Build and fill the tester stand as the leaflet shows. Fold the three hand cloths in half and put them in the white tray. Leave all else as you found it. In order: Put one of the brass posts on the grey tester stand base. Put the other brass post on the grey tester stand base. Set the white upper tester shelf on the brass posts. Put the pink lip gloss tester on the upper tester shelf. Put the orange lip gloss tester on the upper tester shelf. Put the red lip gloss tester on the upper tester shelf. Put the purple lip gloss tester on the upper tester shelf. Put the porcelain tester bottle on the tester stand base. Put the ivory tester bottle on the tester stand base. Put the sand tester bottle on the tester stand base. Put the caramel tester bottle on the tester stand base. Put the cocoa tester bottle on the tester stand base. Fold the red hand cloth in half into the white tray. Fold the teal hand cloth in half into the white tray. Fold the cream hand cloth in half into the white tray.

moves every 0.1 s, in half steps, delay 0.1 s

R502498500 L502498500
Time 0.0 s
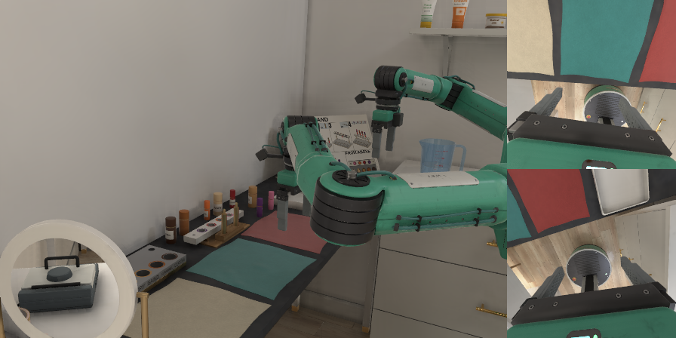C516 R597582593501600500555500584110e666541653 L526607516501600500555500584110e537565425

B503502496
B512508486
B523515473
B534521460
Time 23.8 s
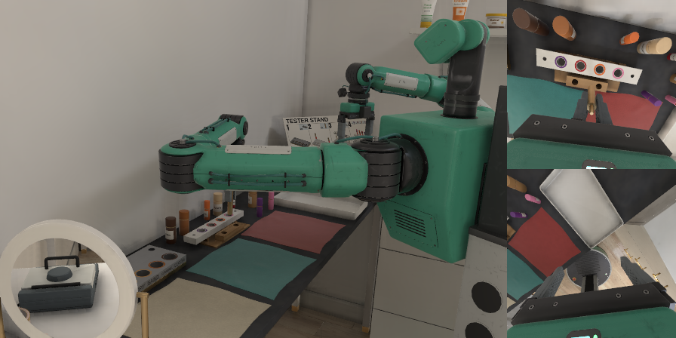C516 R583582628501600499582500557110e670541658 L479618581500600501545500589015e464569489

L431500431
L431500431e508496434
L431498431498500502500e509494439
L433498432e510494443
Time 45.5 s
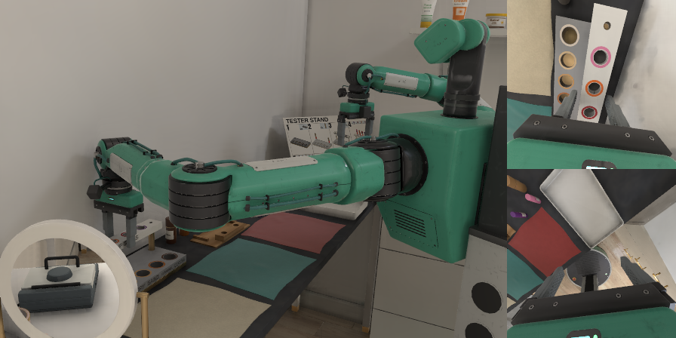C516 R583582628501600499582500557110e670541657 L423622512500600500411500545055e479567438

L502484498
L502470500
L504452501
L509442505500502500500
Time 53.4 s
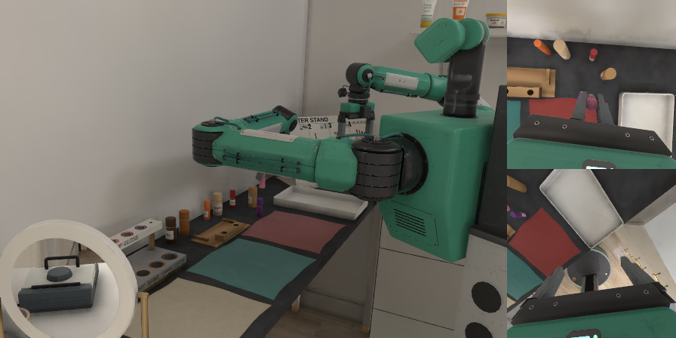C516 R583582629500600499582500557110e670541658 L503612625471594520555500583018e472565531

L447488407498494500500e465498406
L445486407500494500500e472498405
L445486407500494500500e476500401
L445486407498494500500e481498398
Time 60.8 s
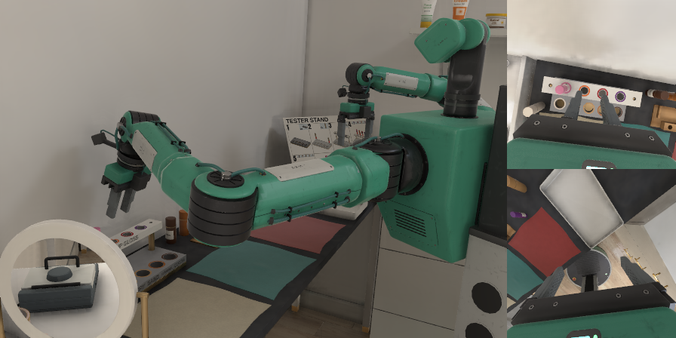C516 R583582628501600499582500557110e670541658 L425603515470594515545500589036e487566427

L556500589
L554502589
L549506592
L543510593
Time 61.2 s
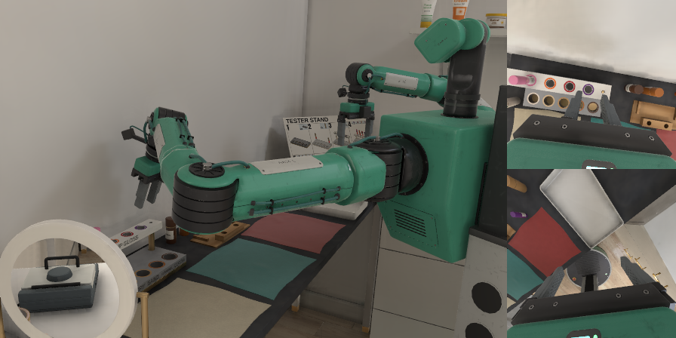C516 R583582628501600499582500557110e670541658 L436604534470594515545501589036e479566438

L541514595502500500500
Re498500500 L538516597e460496581
L536518596
L534514598
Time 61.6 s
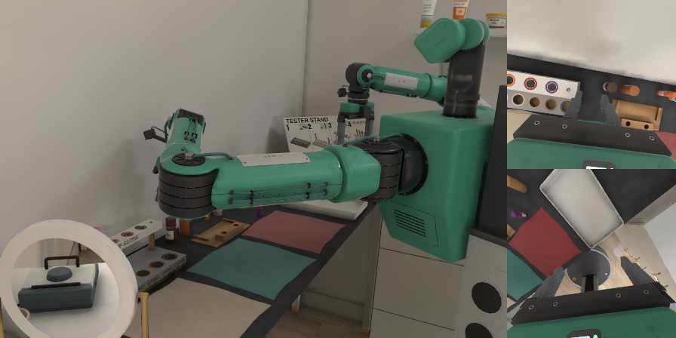C516 R583582628501600500582500557110e670541657 L443608555469594515544500590036e471565455

L536518596
L536516596
L536516596
L537516594e484502599
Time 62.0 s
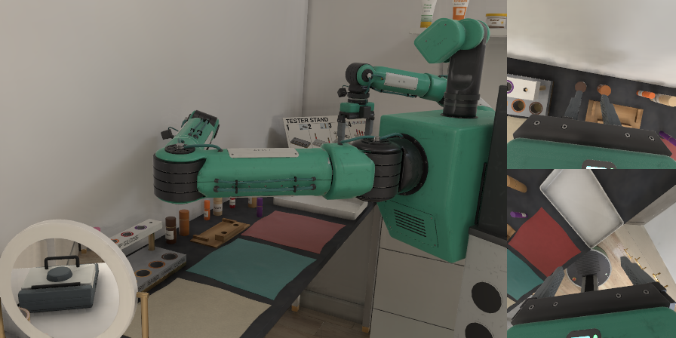C516 R583582628501600500582500557110e670541657 L451612579469594514544501590036e465567476

L537518594502500500500e490500598
L534516596e495502600
L535516592
L532516586
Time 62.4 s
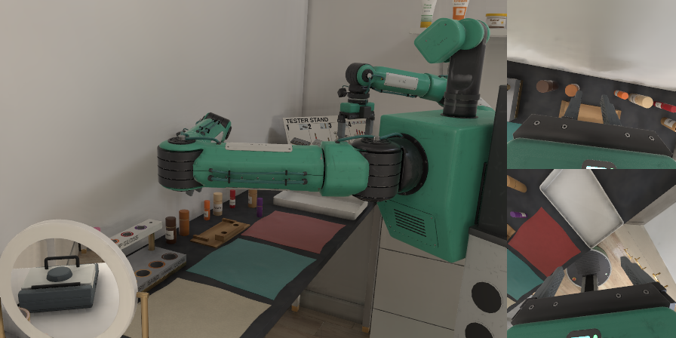C516 R583582629501600499582500557110e670541657 L458616599469594515544501590036e464567496

L528522573
L522526558
L514528542
L509526532
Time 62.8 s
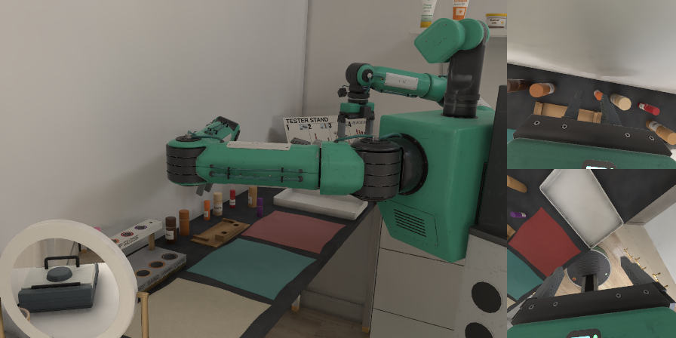C516 R583582629501600499582500557110e670541657 L461622610469594515544501590036e466570510

L507520521
L506514515
L503506507
hold
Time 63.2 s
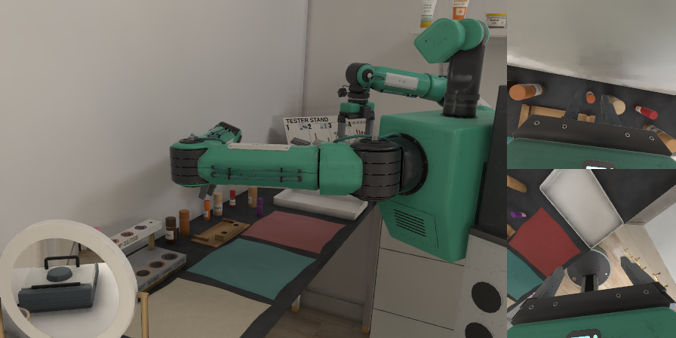C516 R583582628501600499582500557110e670541657 L462625614469594515544500590036e467572514

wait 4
L500498498
hold
hold
hold
L502506498500500498497
L502518498e501506504
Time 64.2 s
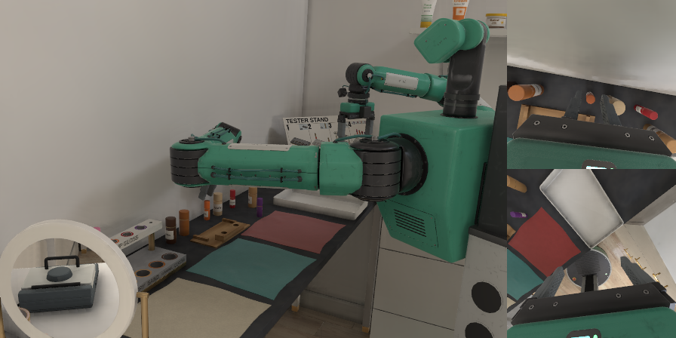C516 R583582629501600499582500557110e670541657 L462626614469594515544500590033e467572513

L500528498e501506504
L500530500
L502530498
L502528498
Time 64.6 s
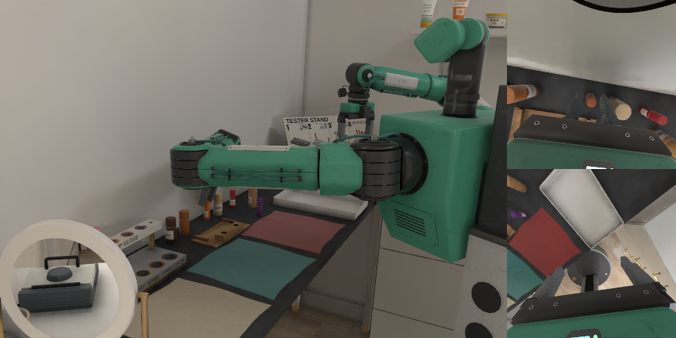C516 R583582629501600499582500557110e670541657 L462634614470594515544500590033e467574514

L502522498
L502514498
L502506498
hold
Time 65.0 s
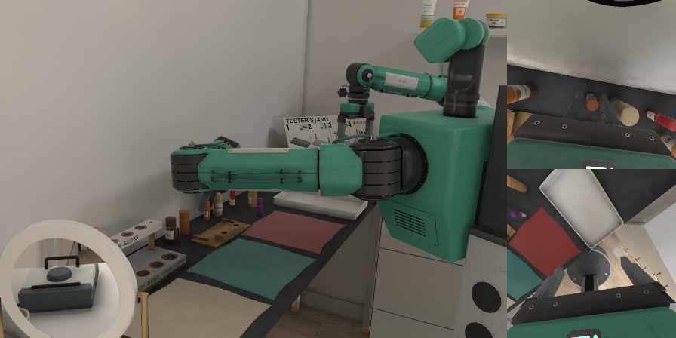C516 R583582628501600499582500557110e670541657 L462636614470594515544500590033e467576514

hold
L502498500500500500467
hold
hold
hold
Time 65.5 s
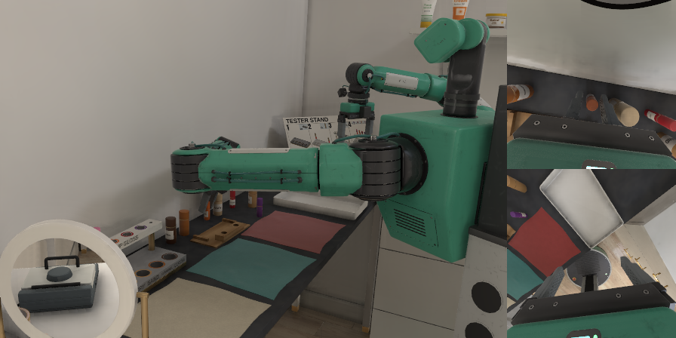C516 R583582629501600499582500557110e670541657 L462637614470594515544500590032e467576514

hold
hold
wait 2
L502484498
L502468498
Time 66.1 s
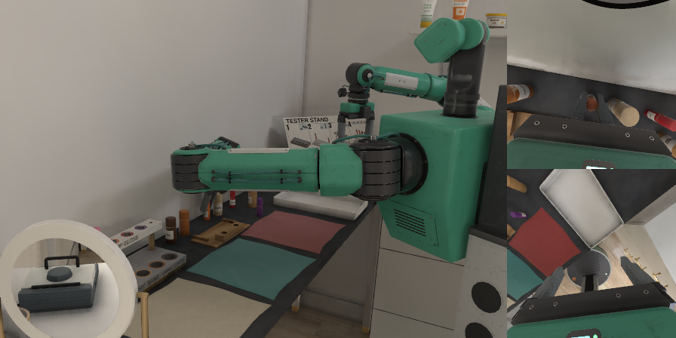C516 R583582629501600499582500557110e670541657 L462636614470594515544500590018e467575514

L500448498
L500432498
L501422496e498464500
L496422487
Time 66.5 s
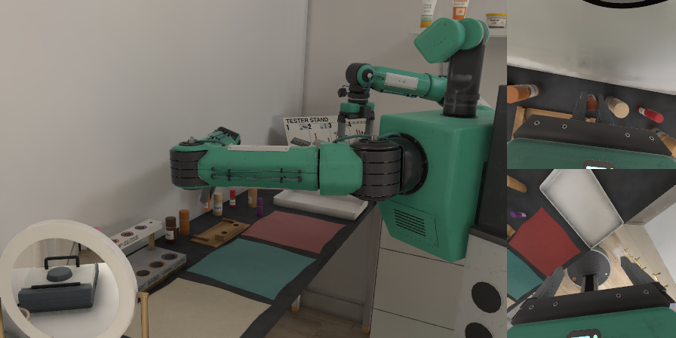C516 R583582628501600499582500557110e670541657 L462623614470594515544500590018e467570513

L486438459
L476456428
L467470406
L464474400
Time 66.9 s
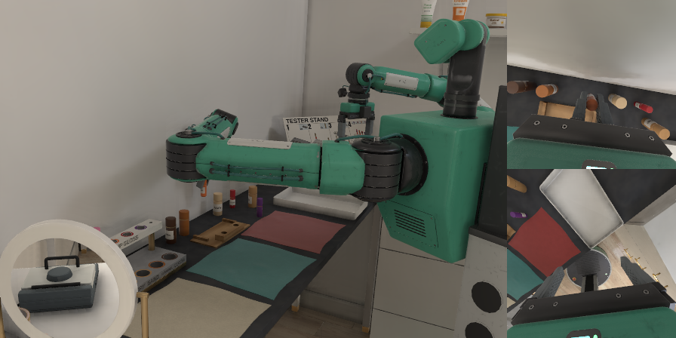C516 R583582629501600499582500557110e670541657 L458613603470594515544500590018e464566499

L464478398
L464478398e504490406
L464476398500500502500e508490404
L464476398e513494409
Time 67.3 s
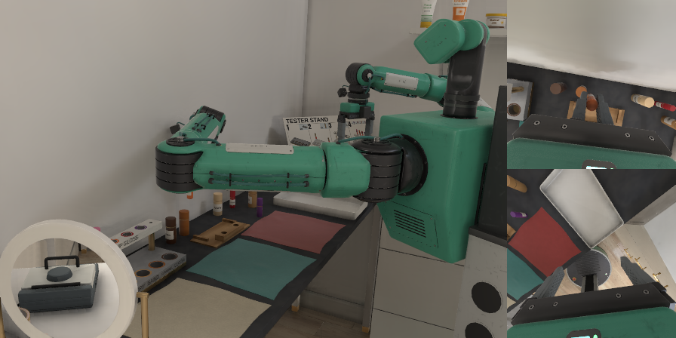C516 R583582628501600499582500557110e670541657 L450609581470594516545499590018e465565477

L464478398
L464482400
L462486401
L458492401
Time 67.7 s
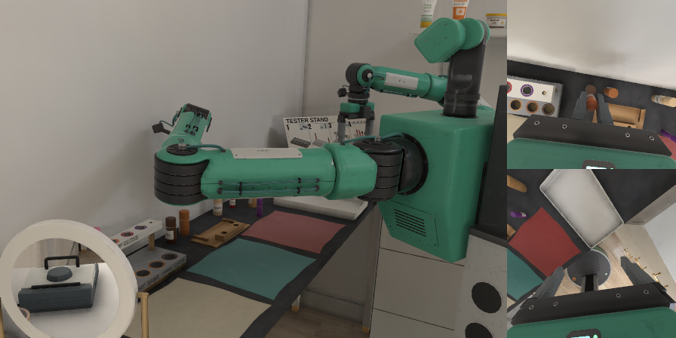C516 R583582628501600499582500557110e670541657 L442605559470594516545499589018e470565456

L456496401498498500500
L456496399
L456496399
L458496401
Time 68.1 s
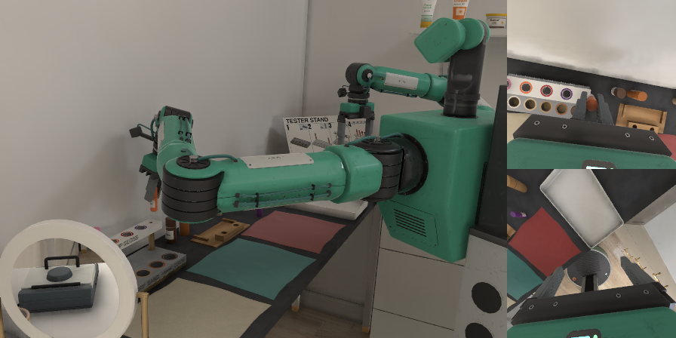C516 R583582628501600499582500557110e670541658 L432604538470594515544499590018e478566439

L461496407500500502500
L462498414
L467500424
L473502435e520506473
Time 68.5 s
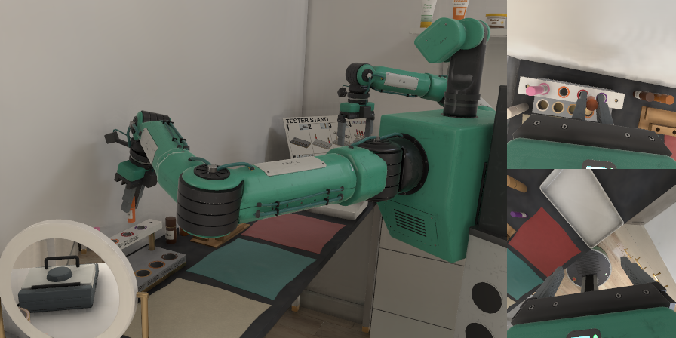C516 R583582628501600499582500557110e670541658 L423605516470594516544499590018e486566428

L479508450e515508480
L485516463e510504485
L491518476e505500493
L496514485
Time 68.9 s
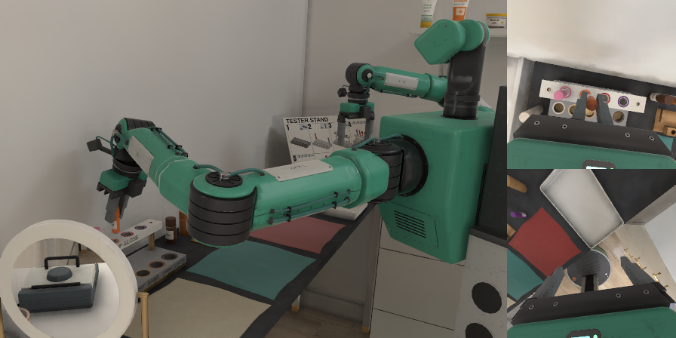C516 R583582628501600499582500557110e670541657 L419608508470594516544499590018e489567424

L499506494
hold
hold
hold
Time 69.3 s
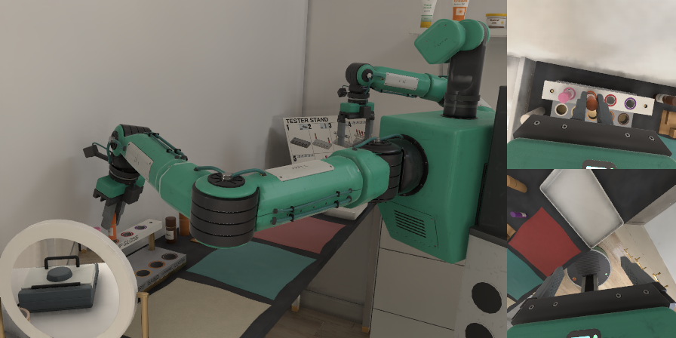C516 R583582628501600499582500557110e670541657 L418609507469594516544499590018e490567423

hold
hold
L504498501
hold
L504496501
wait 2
L502500498
L502504498
L502506498
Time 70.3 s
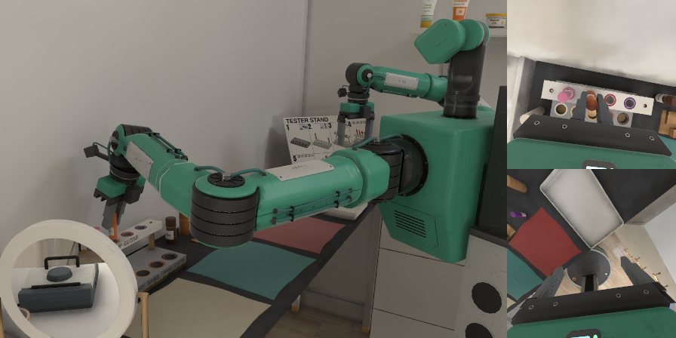C516 R583582628501600499582500557110e670541657 L418610507469594516544499590018e490567423

L502506498
L502506500
L504508501
L504508501
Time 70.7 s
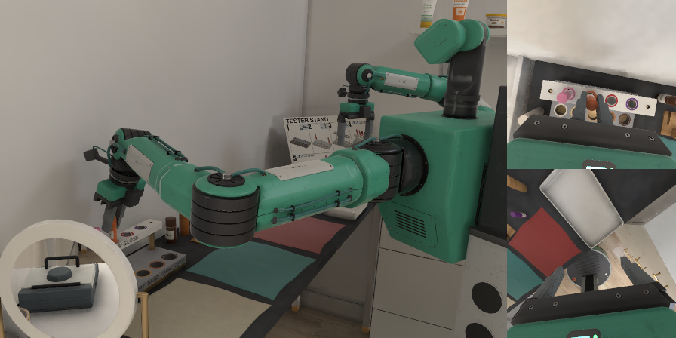C516 R583582628501600499582500557110e670541657 L418612507469594516544499590018e490567423

L502508498
L502506498
L502504500
L502502500
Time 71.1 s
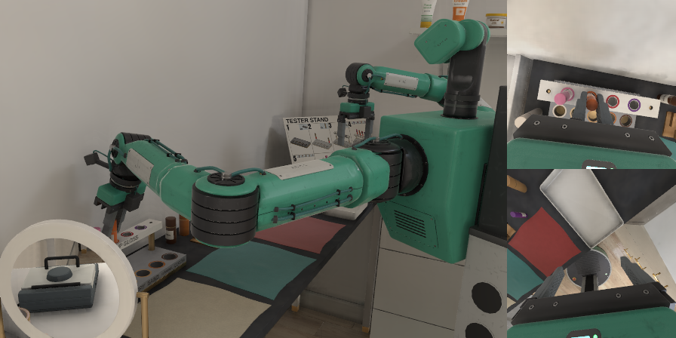C516 R583582628501600499582500557110e670541657 L418614507469594516544500590018e490566423

hold
L504500499
hold
hold
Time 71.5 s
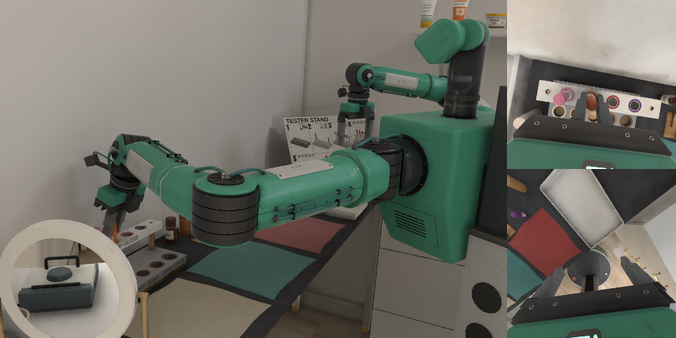C516 R583582628501600499582500557110e670541657 L418614507469594516544500590018e490566423

hold
L502498500498500500518
hold
hold
hold
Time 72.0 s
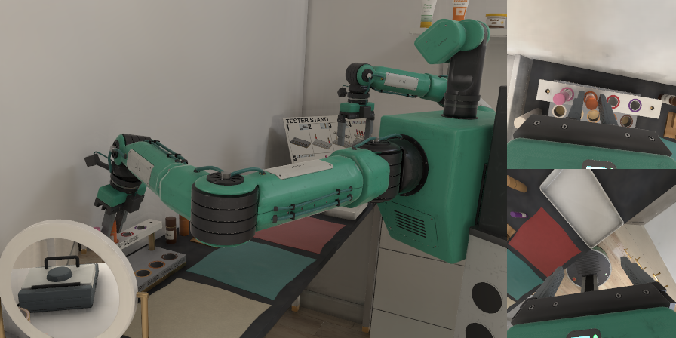C516 R583582628501600499582500557110e670541657 L418615507469594515544500590036e490566423

hold
hold
L504484499
L506468499
L508450499
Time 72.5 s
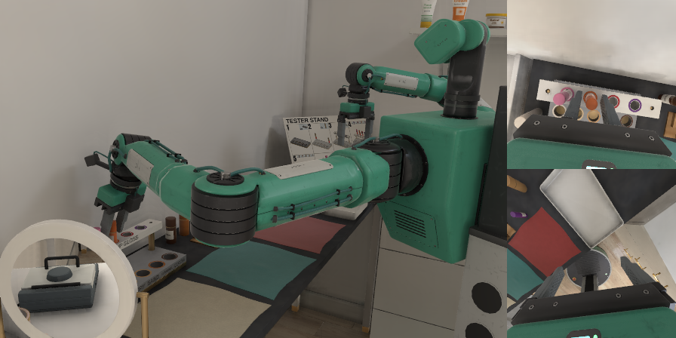C516 R583582628501600499582500557110e670541657 L419612507469594515544500590036e490566423

L514440504
L526452528
L538474556
L549492578500500500500
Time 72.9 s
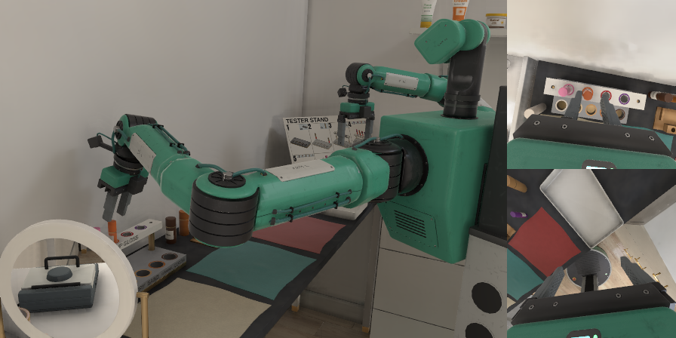C516 R583582628501600500582500557110e670541657 L423603511469594515544500590036e488566426

L555498591
L559502594
L559502594
L557504595502502500500
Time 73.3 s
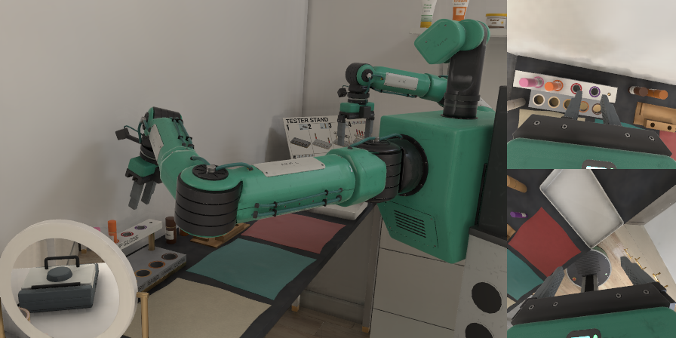C516 R583582628501600499582500557110e670541657 L435603533469594515544500590036e479566437

L555506597e459496575
Re498496500 L550510598e460490581
L546512600500504498500
L544512599
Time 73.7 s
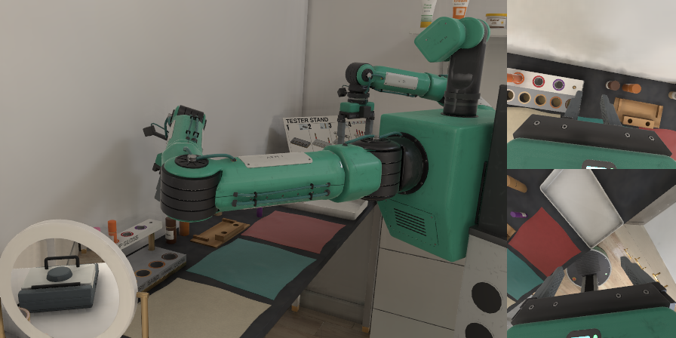C516 R583582628501600500582500557110e670540657 L444605552469594515545500589036e471565454

L546514600502504500500
L546514600502504500500
L546512600
L546512600500504500500
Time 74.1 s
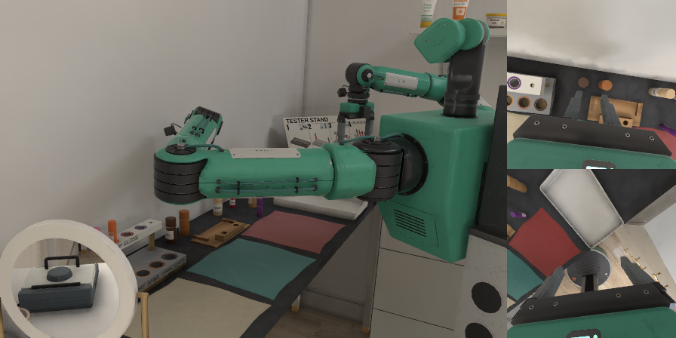C516 R583582628501600500582500557110e670540657 L454609576470594516547500588036e465566475

L546514600e491502604
L546514600502504500500e497498605
L546512602e502500607
L544512599502504500500
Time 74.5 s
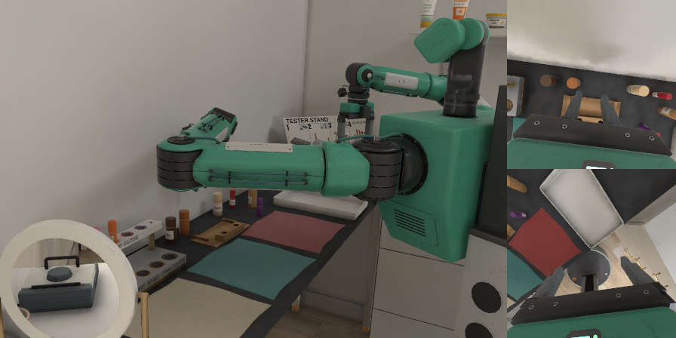C516 R583582628501600499582500557110e670540657 L463612596470594517550500587036e464566498

L544512599
L546514600500504500500
L546514598500504500500
L543512595e530502597
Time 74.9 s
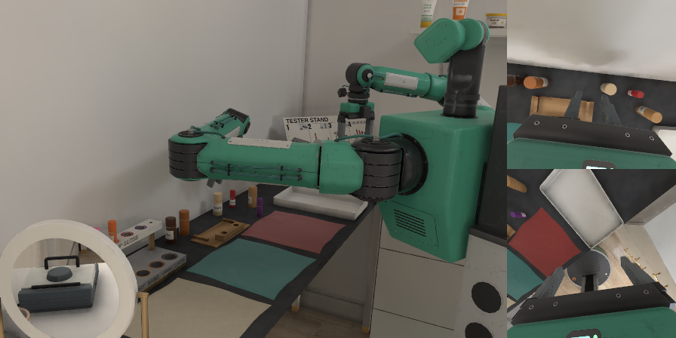C516 R583582629501600499582500557110e670540657 L472615618471594517552500586036e468568520

L539512591502502500500
L535516580502504500500
L527524565
L517528549
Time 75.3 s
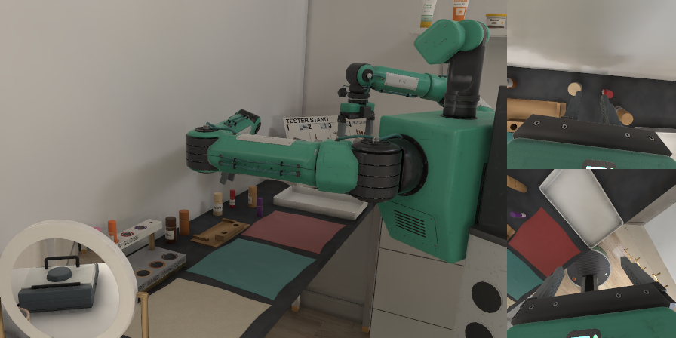C516 R583582629501600499582500557110e670541657 L479619636471594518553500585036e475569537

L511530536
L506524525
L506514515
L503506507
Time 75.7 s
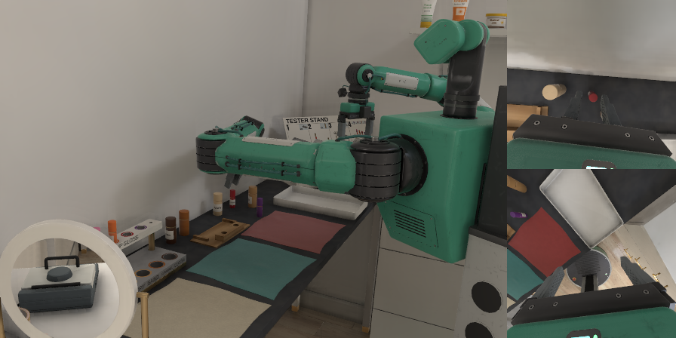C516 R583582629501600499582500557110e670541657 L481625644471594518553500585036e479572543

hold
hold
hold
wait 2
L499498496
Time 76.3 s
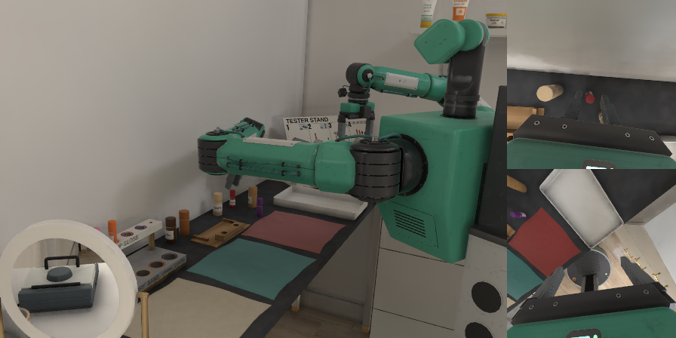C516 R583582629501600499582500557110e670541657 L482625645471594519553500585036e479572543

hold
hold
hold
L502506498500500500497
L502518498500500500497
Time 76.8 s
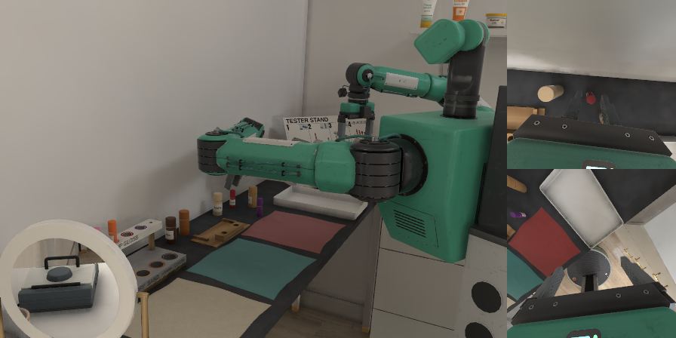C516 R583582629501600499582500557110e670541657 L481626644471594519553500585033e479573543

L500526500
L500530500e505508507
L500530498e505510507
Re495510503 L502526498
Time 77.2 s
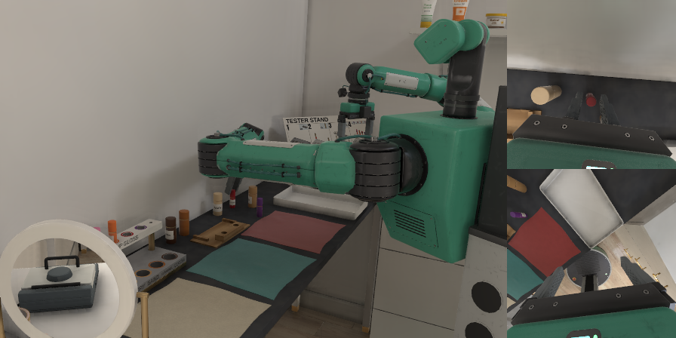C516 R583582629501600499582500557110e670540657 L481632645471594519553500585033e479575543

L502520498
L500514500
L500506498
hold
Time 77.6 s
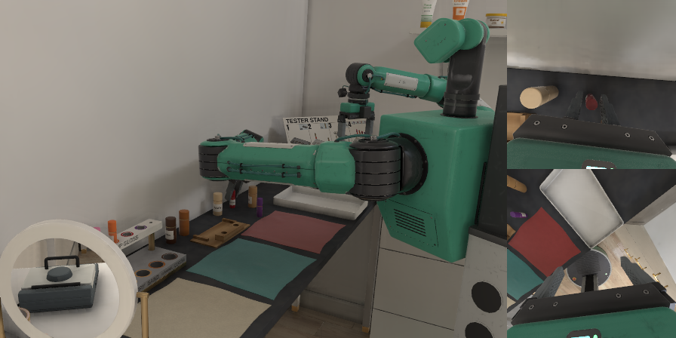C516 R583582629501600499582500557110e670541658 L481636645471594518553500585033e480577543

hold
hold
L500498498500500500467
hold
